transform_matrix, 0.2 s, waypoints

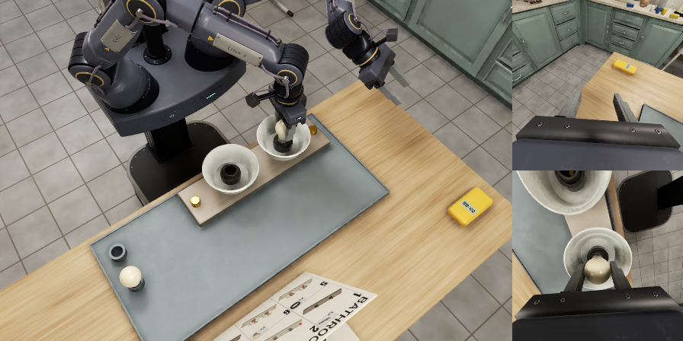R 478 103 139, 1 1 -100, -98 20 0, 45. L 584 404 178, 74 38 -56, 46 -89 0, 60. Base. Camera 948 -348 1006, -41 31 -86, 59 80 1
right matrix: -0.203 -0.979 0.006 0.478 -0.979 0.203 0.007 0.103 -0.008 -0.005 -1.000 0.139; gripper: 0.045
left matrix: 0.495 0.459 0.737 0.584 0.260 -0.888 0.379 0.404 0.829 0.004 -0.559 0.178; gripper: 0.060
base: 0.000 0.000 0.000

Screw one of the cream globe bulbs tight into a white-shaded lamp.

right matrix: -0.654 -0.757 -0.003 0.476 -0.757 0.654 -0.004 0.100 0.005 0.000 -1.000 0.139; gripper: 0.040
left matrix: 0.495 0.459 0.737 0.583 0.260 -0.888 0.378 0.404 0.829 0.004 -0.559 0.178
